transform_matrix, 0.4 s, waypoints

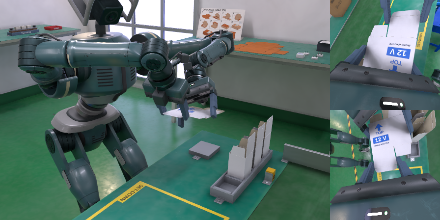R 513 -109 235, -13 48 -87, 97 25 -1, 61. L 525 -24 196, 53 -58 -62, -85 -31 -44, 99. Base. Camera 1119 -759 589, -65 66 -36, 71 70 1
right matrix: -0.216 0.967 -0.134 0.513 0.841 0.254 0.477 -0.109 0.496 -0.009 -0.868 0.235; gripper: 0.061
left matrix: -0.061 -0.845 0.531 0.525 -0.755 -0.309 -0.579 -0.024 0.653 -0.436 -0.619 0.196; gripper: 0.099
base: 0.000 0.000 0.000

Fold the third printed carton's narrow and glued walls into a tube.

right matrix: -0.216 0.967 -0.133 0.513 0.841 0.254 0.478 -0.109 0.496 -0.009 -0.868 0.235; gripper: 0.058
left matrix: -0.012 -0.891 0.454 0.523 -0.734 -0.300 -0.609 -0.026 0.679 -0.341 -0.651 0.190; gripper: 0.098
